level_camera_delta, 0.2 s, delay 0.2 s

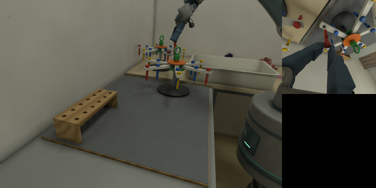R 200 137 1097, -39 86 -33, 18 -28 -94, 17. Base. Camera 409, 1 41 91, 100 -3 0

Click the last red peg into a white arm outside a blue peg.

R503505501500500499491 B500500500
